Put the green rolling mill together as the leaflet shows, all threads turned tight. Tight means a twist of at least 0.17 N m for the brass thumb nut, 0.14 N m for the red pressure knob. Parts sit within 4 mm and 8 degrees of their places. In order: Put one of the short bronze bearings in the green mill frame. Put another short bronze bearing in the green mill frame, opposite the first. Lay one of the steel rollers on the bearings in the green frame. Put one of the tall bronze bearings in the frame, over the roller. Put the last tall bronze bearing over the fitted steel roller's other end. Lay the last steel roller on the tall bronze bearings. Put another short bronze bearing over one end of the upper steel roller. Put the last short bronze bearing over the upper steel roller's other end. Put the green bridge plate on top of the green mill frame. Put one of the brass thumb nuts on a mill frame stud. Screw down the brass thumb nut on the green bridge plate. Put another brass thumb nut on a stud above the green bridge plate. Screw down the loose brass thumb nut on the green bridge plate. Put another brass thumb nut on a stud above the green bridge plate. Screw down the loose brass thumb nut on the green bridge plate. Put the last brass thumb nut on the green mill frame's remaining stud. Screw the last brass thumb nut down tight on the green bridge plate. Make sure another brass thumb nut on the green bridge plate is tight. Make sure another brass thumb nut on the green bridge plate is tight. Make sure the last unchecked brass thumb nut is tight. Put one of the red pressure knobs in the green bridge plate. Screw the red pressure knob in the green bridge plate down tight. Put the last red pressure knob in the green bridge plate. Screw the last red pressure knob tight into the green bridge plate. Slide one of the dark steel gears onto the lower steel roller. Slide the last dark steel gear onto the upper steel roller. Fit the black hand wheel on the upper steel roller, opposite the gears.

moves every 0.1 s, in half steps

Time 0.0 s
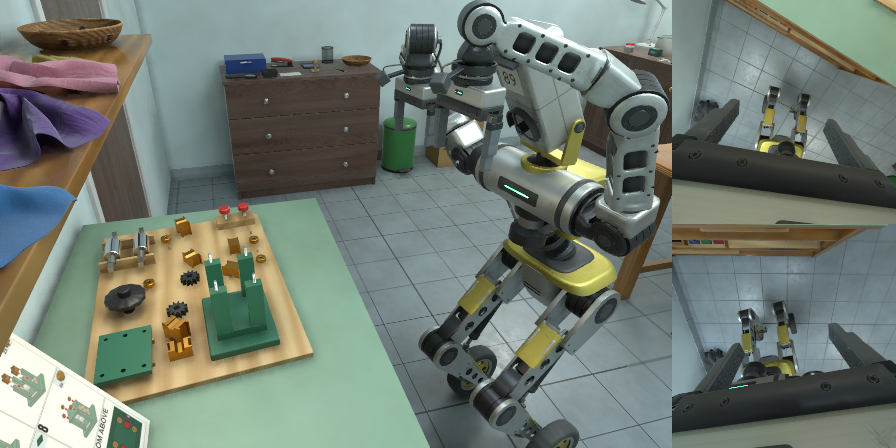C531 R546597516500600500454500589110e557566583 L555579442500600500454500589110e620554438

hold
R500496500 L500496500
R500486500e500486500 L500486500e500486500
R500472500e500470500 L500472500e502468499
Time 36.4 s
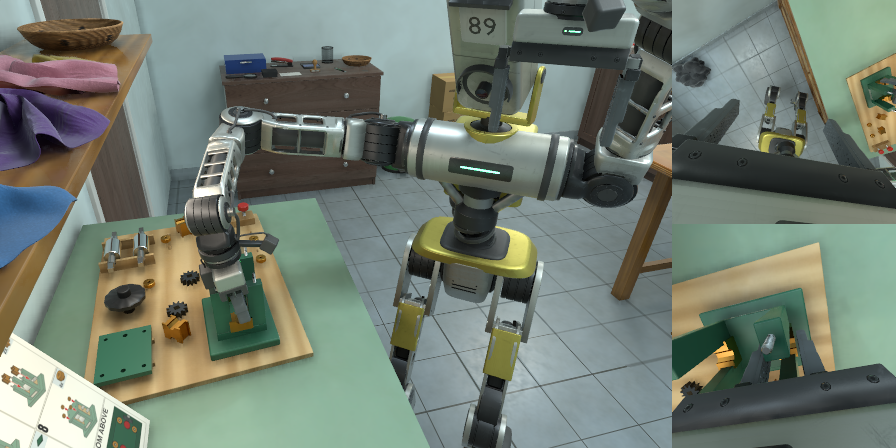C531 R456645417515599504531499405033e450582486 L561547381500600500409500541110e615522419

R500440500
R500434500
R500432500
R496434505500494500500
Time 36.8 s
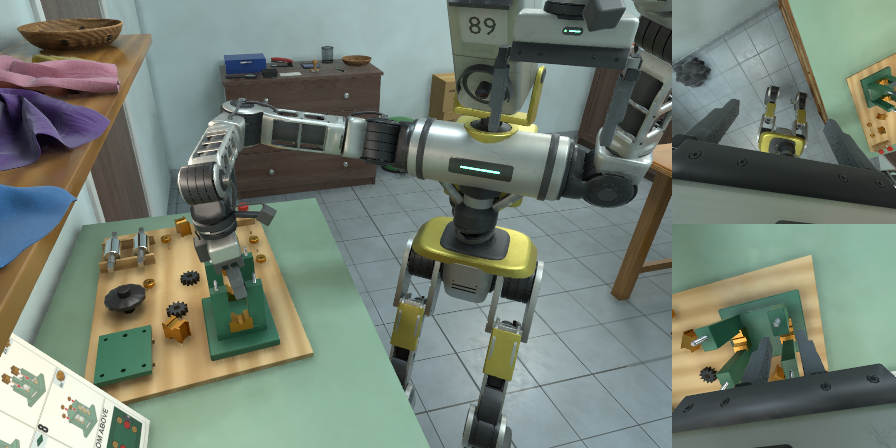C531 R456630417515599504531499405033e451578487 L561547381500600500409500541110e615522419

R475440525498478501500
R449448547494464501520
R428470567492456502500
R416492582492452502500
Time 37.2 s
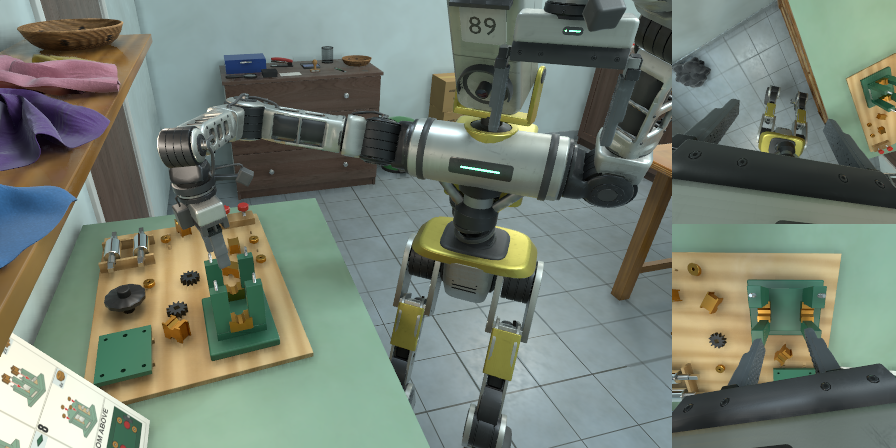C531 R444621429512599503557496418053e451578495 L561547381500600500409500541110e615522419

R411506585495450503500
R411512585495450503500
R413518584495450503500
R412520582493450504500
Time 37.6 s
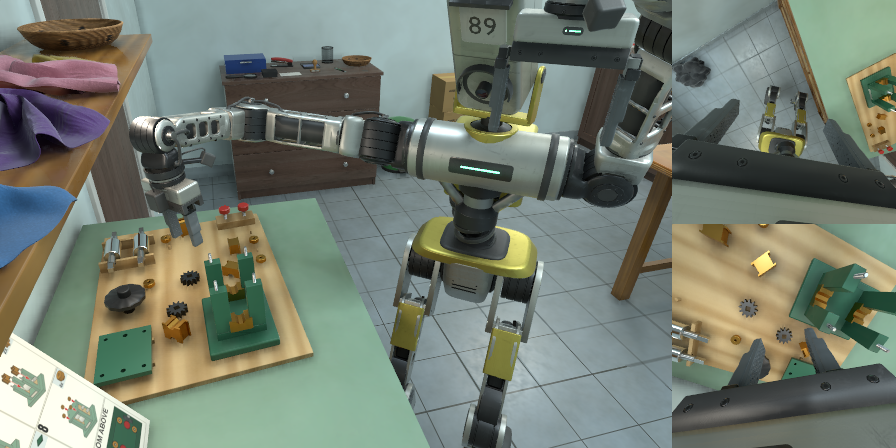C531 R424624448509600502583493445053e452584507 L561547381500600500409500541110e615522419

R412520582494450506500
R413522584496450505500
R413524584498448504500
R412526582496448505500
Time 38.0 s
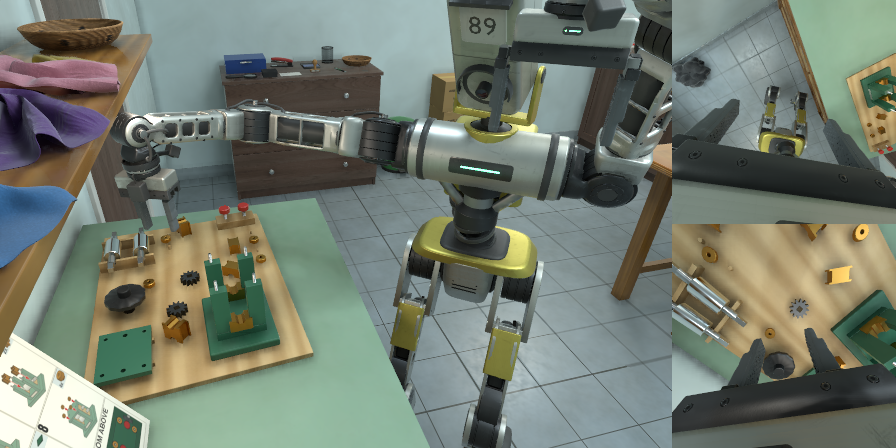C531 R407628464506600502597494476053e453588514 L561547381500600500409500541110e615522419

R412530579497450507500
R414536578497450507500
R418548573497450507500
R427558565499452505500e491492466 Le500498500
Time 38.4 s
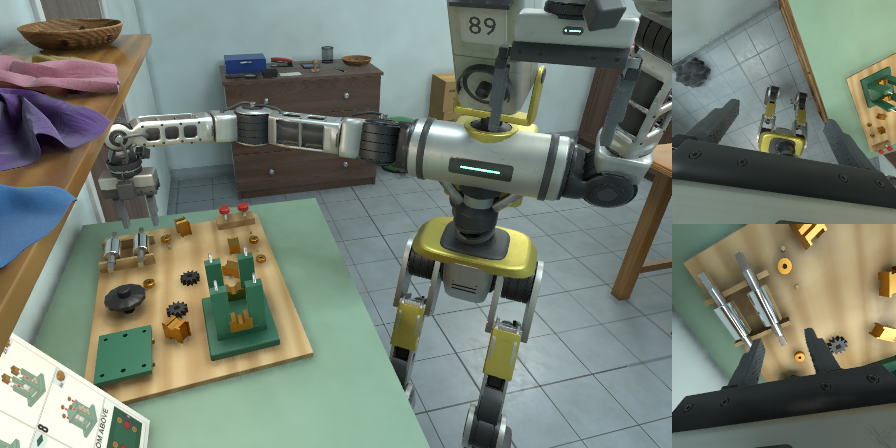C531 R388637482502600500599498514053e452588512 L561547381500600500409500541110e615522419

R454558540500466504500
R479548515499480505500
R492530502
R496510500501498502500
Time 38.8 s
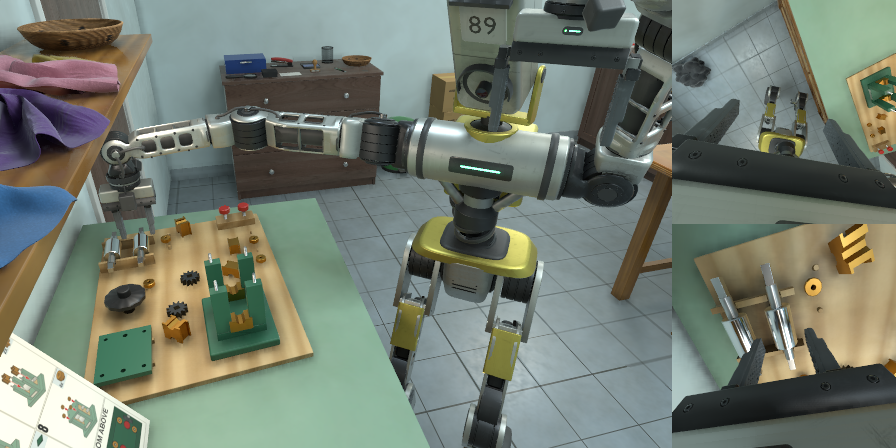C531 R382647488500600500595500531053e451588508 L561547381500600500409500541110e615522419

hold
hold
R501520497
R501542497
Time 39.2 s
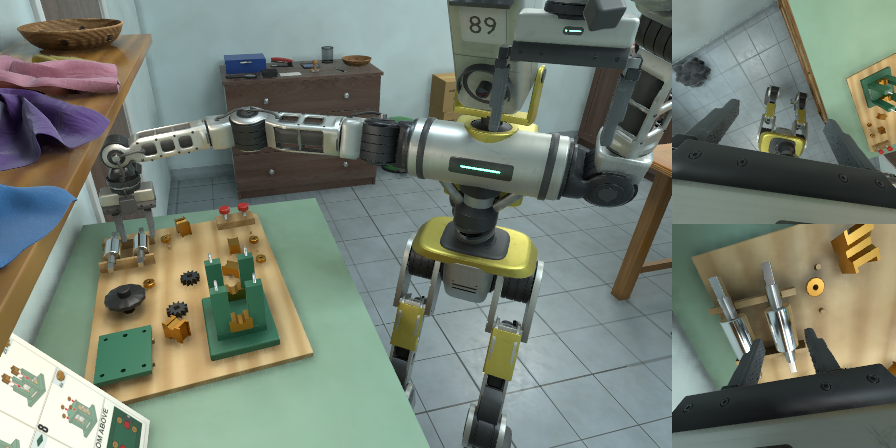C531 R382650487500600500595500532053e451589507 L561547381500600500409500541110e615522419

R501548497500498500500
R499542498
R499526498
R499508498498500501460
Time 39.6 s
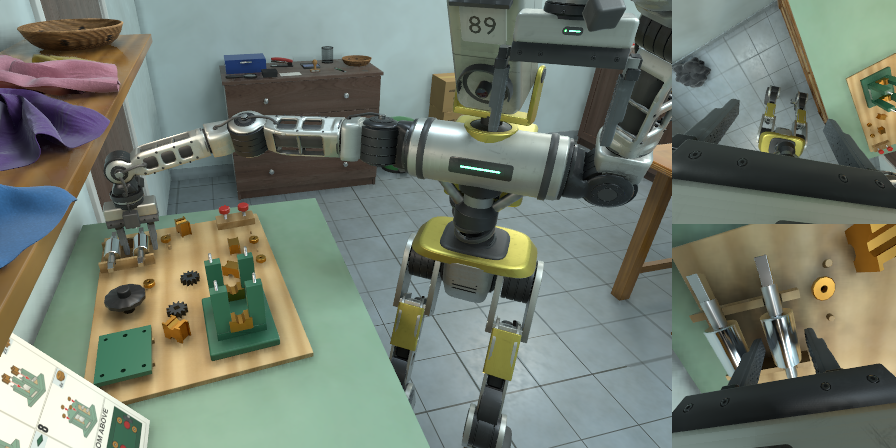C531 R382658487500600500595500532053e451591505 L561547381500600500409500541110e615522419

R500500500498500501460
R500498500500500500460
R500498500500500500490
R500494500500500500490
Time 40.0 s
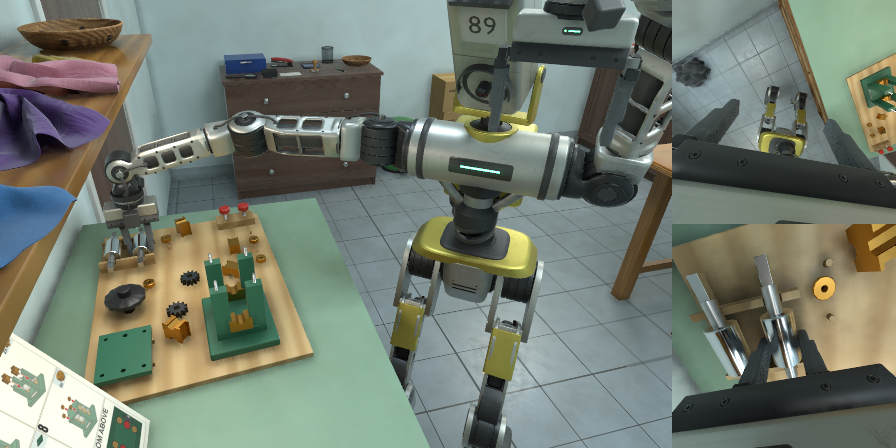C531 R382658487500600500595500532036e451591506 L561547381500600500409500541110e615522419

R503470498500500500490
R508440490
R532414471
R555398452
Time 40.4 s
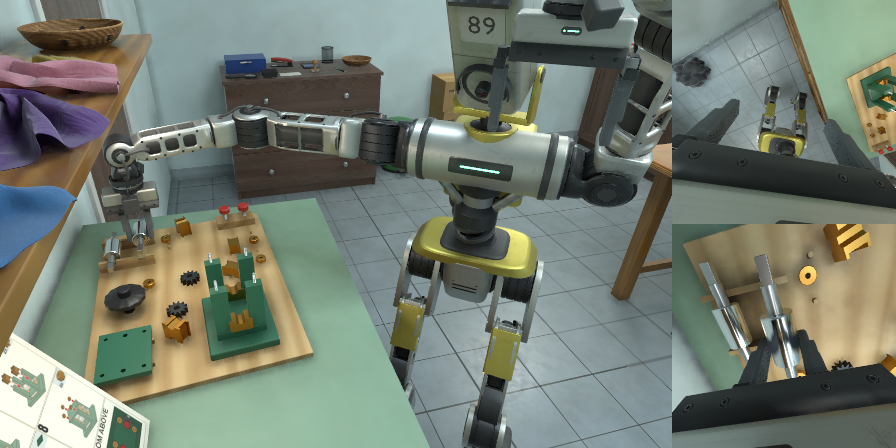C531 R385647484500600500595500532036e452589511 L561547381500600500409500541110e615522419

R571402436
R580414428
R585426425
R589432423
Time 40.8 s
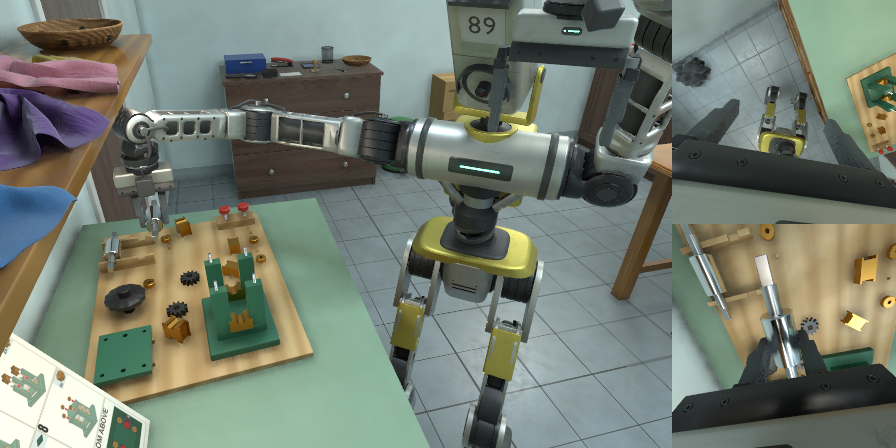C531 R404627467499600500595501532036e454589517 L561547381500600500409500541110e615522419

R593440418500502500500
R596448416
R600458414
R600468411e492470460
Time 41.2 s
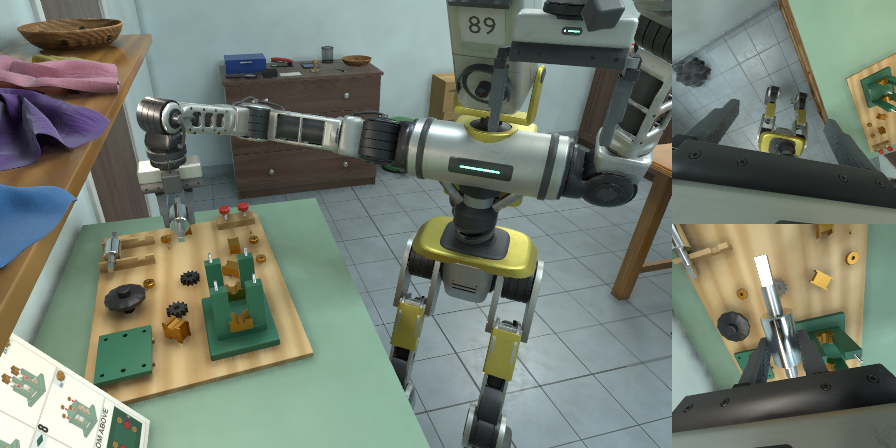C531 R422618451499600500595501531036e453586513 L561547381500600500409500541110e615522419

R602478410e492468456
R600488411e493468450
R596510416
R587528424
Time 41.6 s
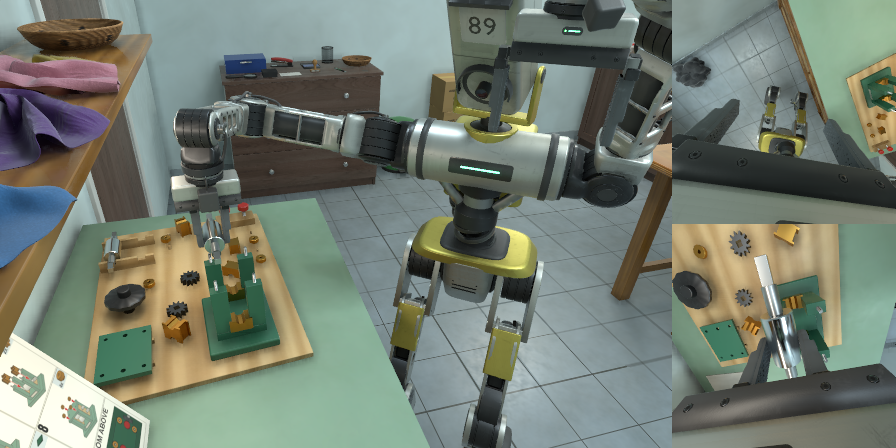C531 R446618430499600500595501531036e451580502 L561547381500600500409500541110e615522419

R560544452
R529546478
R509530492
hold
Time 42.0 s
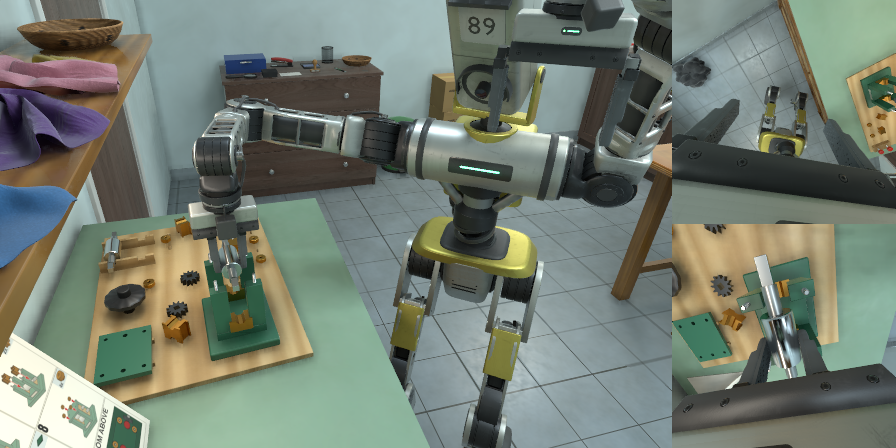C531 R451626425500600500595501531036e450580497 L561547381500600500409500541110e615522419

hold
R503494501
R503498501
R504510500
R503524498
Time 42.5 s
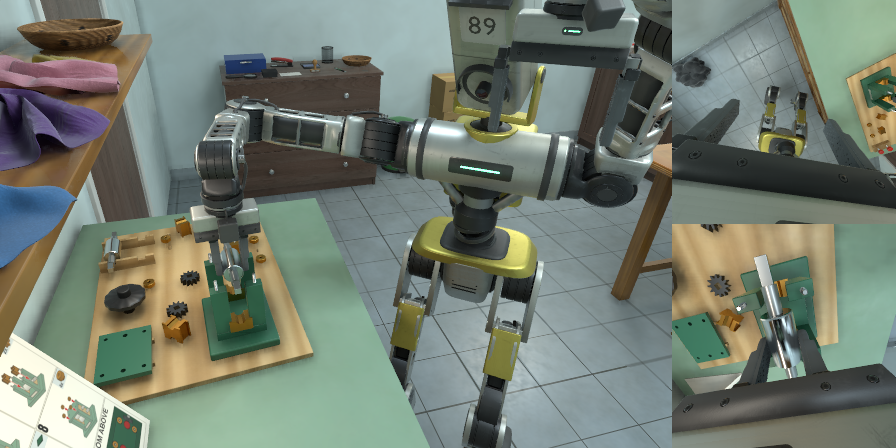C531 R452628425500600500595500531036e450580497 L561547381500600500409500541110e615522419

R502538499
R501548502
R501554502
R500552500
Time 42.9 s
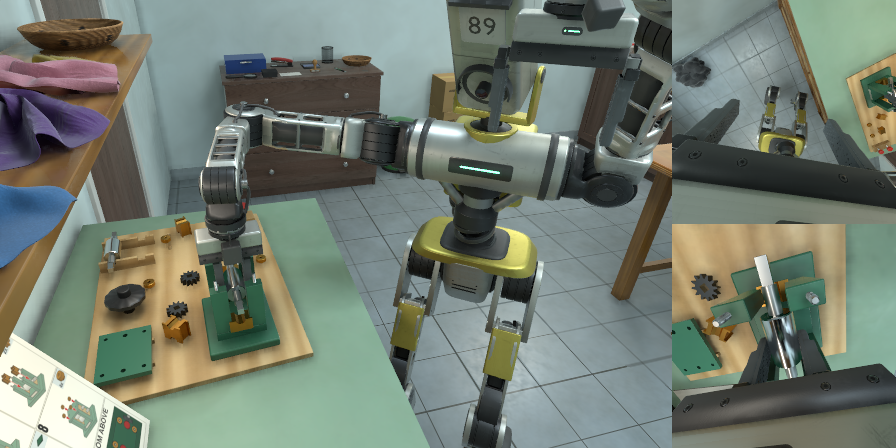C531 R452640425500600500595500531036e450583497 L561547381500600500409500541110e615522419

R502542499e500502496
R501530502
R501522502
R501518502502500499500
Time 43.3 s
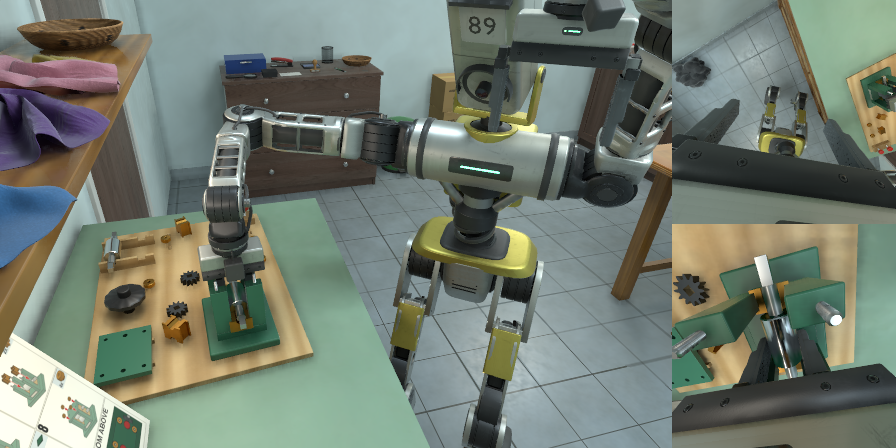C531 R452648425500600500595500531036e450584497 L561547381500600500409500541110e615522419

R502508499
hold
hold
hold
R501500502500500500510
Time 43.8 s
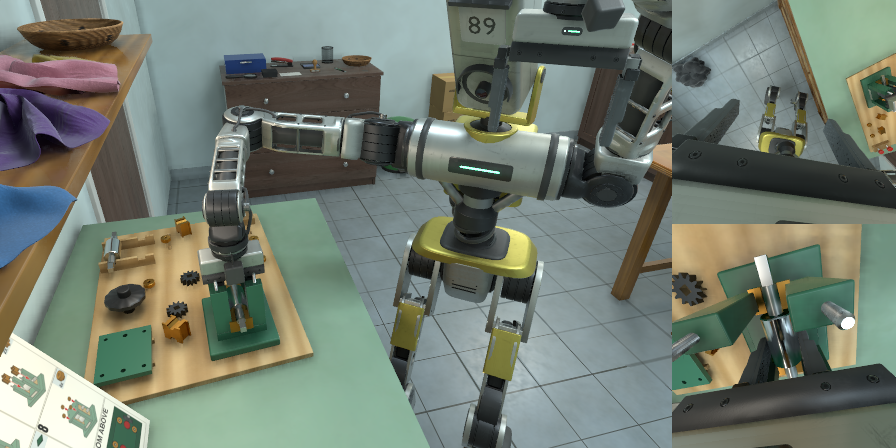C531 R452649425500600500595500532036e450585496 L561547381500600500409500541110e615522419

hold
hold
hold
R500486500
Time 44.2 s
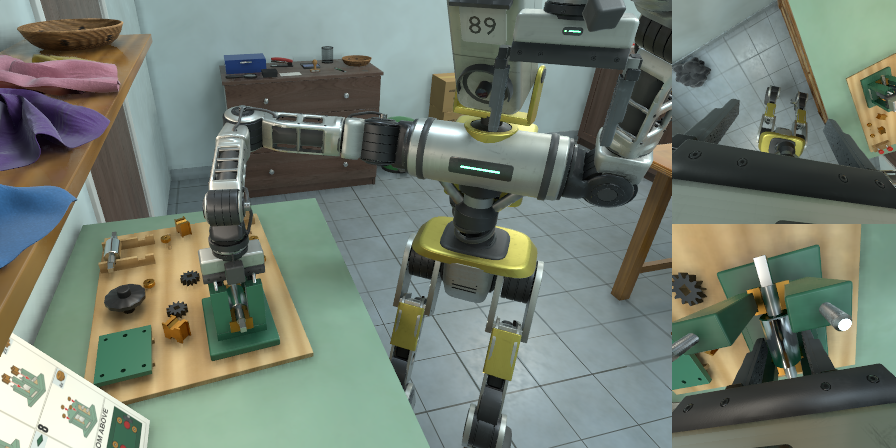C531 R452649425500600500595500532046e450585496 L561547381500600500409500541110e615522419

R500462500
R492442498500490500500
R478430495500470500500
R446440488500452500497
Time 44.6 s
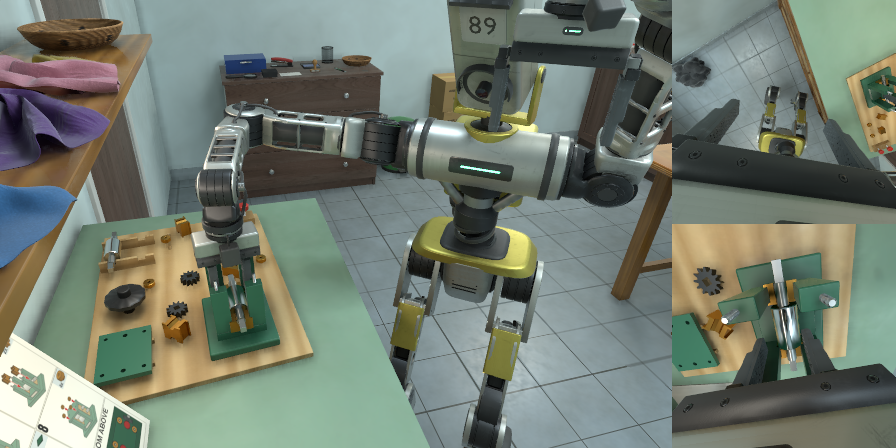C531 R450638425500600500591500542046e450583497 L561547381500600500409500541110e615522419

R408468479502438499500
R389506476502430499500
R394542476500428500500e500502451
R421560482498440501500e500508458
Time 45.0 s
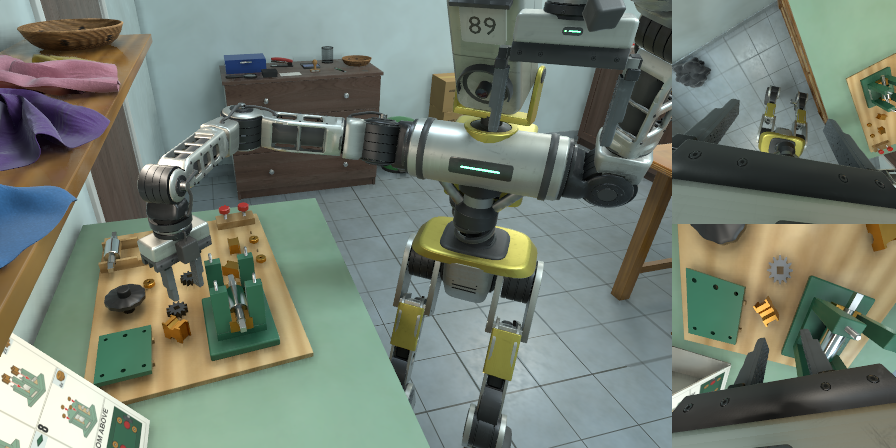C531 R428637420501600500559499581043e450582488 L561547381500600500409500541110e615522419

R460564492499458503500
R486550497499476503500
R497524499
hold
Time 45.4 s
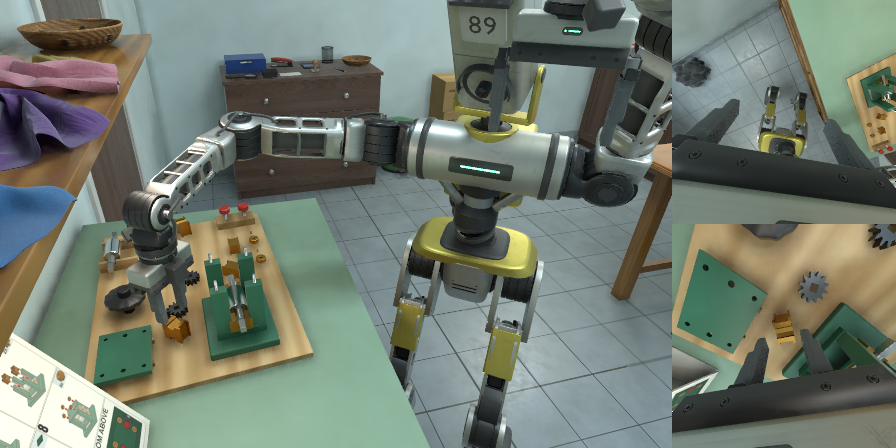C531 R423647419500600500541500591043e450584485 L561547381500600500409500541110e615522419

hold
hold
R500518500
R500534500500502500500
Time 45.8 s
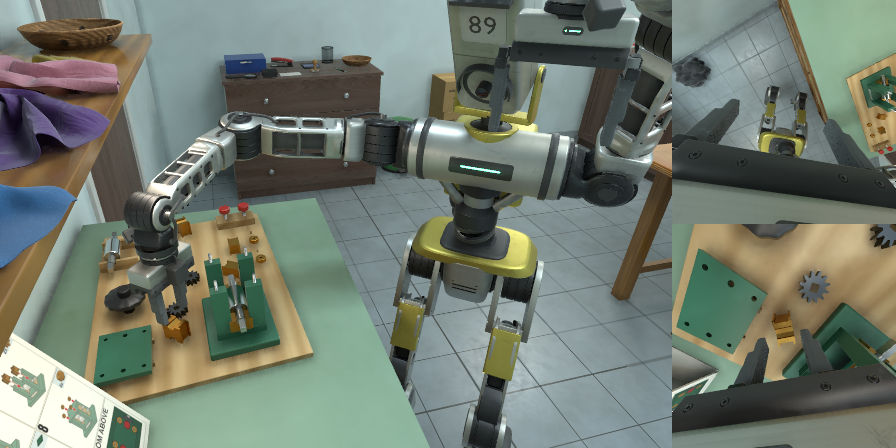C531 R423649419500600500542500591043e450585485 L561547381500600500409500541110e615522419

R500540500
R500534500500502500500
R501520502500502500500
R503506501500502500460
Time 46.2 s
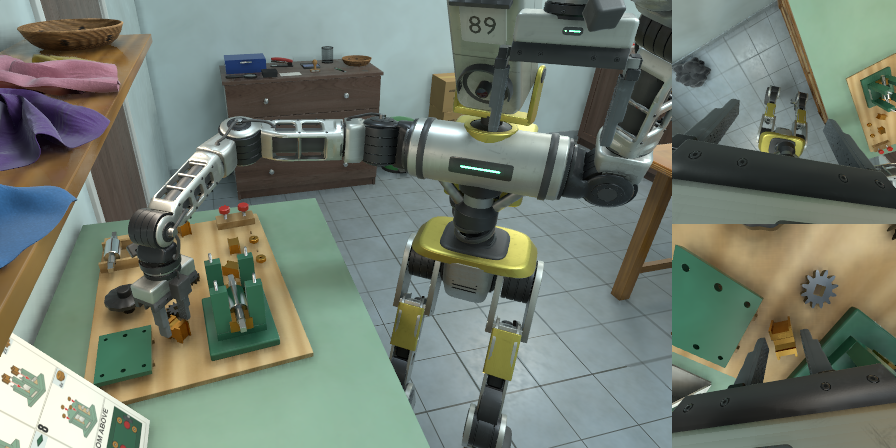C531 R423656419500600500543500590043e450587484 L561547381500600500409500541110e615522419

R500502500500500500460
R500500500500500500464
hold
R500496500
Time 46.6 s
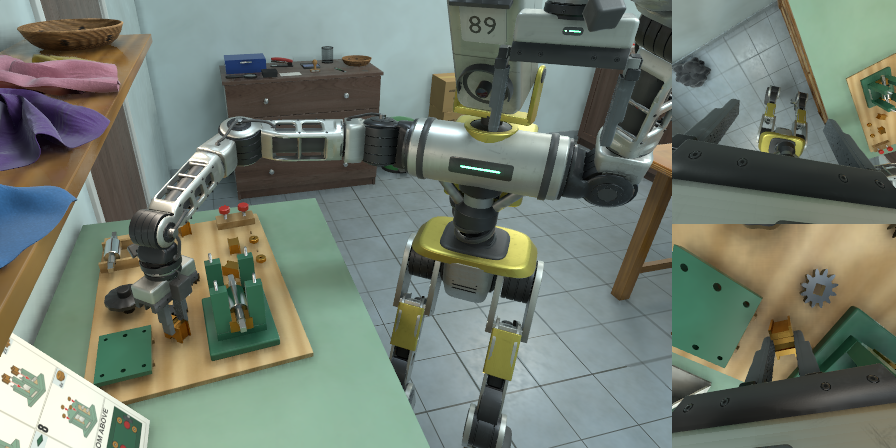C531 R423656419500600500543500590026e450587484 L561547381500600500409500541110e615522419

R500476500500496500500
R502446499500490500500
R504414500500482500500
R509390499500474500500
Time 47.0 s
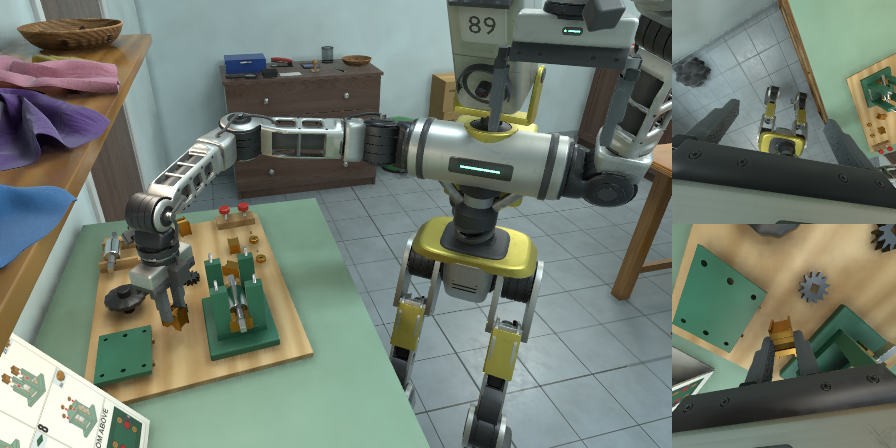C531 R423645419500600500536500593026e450584485 L561547381500600500409500541110e615522419

R515382498500470500500
R524382497500468500500e507460503
R537386496500468500500e507458496
R551392495500468500500e508464498
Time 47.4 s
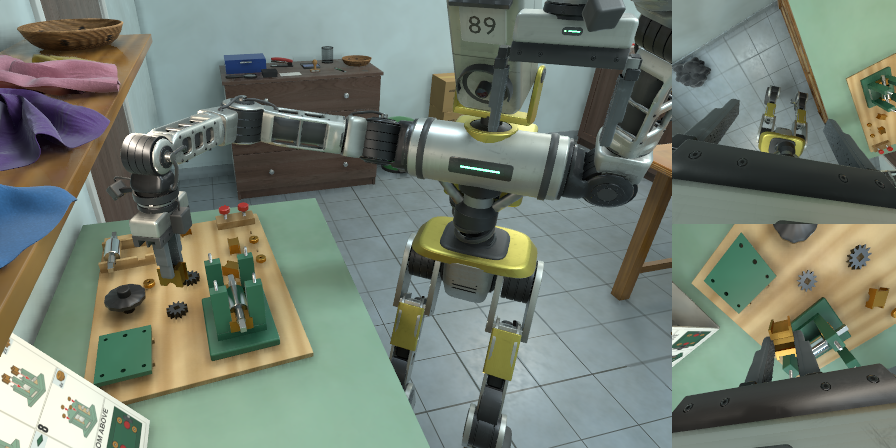C531 R429619418500600500513500599026e451576486 L561547381500600500409500541110e615522419

R569406493500468500500e508468498
R583424494502470499500
R586460495502472499500
R580500493500474500500
